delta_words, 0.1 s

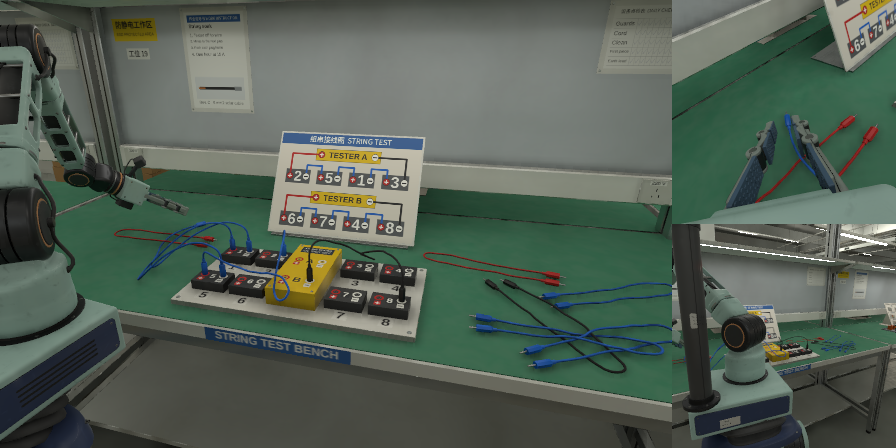R -468 432 1207, 59 57 57, 70 0 -71, 28. Base. Camera 1357, 0 37 93, 100 1 0

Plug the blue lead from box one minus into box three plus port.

R right 3 down 4 away 1 tipaway 0 B500500500
